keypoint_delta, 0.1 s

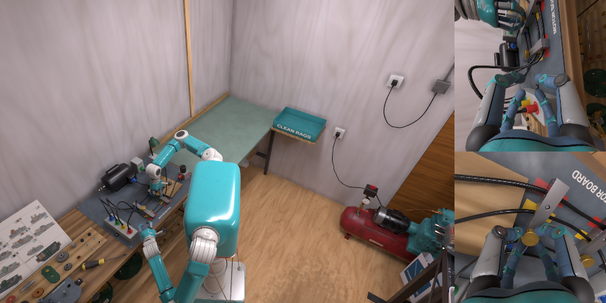R -397 1318 1092, 0 100 0, -75 0 -66, 21, tips 0 -18 122, 18 0 122, 0 17 122, -17 0 122. L -407 1281 826, -39 34 86, 80 59 13, 27, tips 0 20 123, 20 0 123, 0 -20 123, -20 0 123. Base. Camera 2226, 2 65 76, 100 -4 0

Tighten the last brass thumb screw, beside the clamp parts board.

R500499500495501479506501521t500516491i478500487m500479488r522500487 L501500500503502501496497499t500500500i500500500m500500500r500500500 B500500500
